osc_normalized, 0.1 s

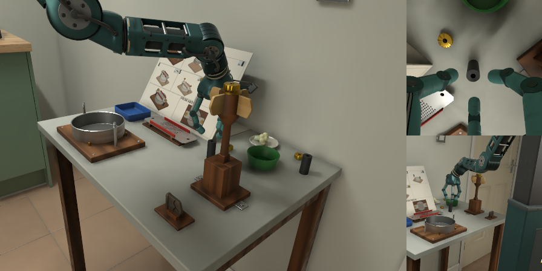R 586 53 89, 0 0 -100, -76 -65 0, 47, tips 0 -34 153, 27 15 152, -26 15 153. Base. Camera 300 -632 411, 32 85 -42, 94 -32 7

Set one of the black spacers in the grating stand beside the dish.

[0.000, 0.000, 0.000, 0.000, 0.000, 0.000, 0.47, 0.000, -0.014, 0.017, 0.057, 0.028, 0.024, -0.050, 0.028, 0.024, 0.000, 0.000, 0.000]
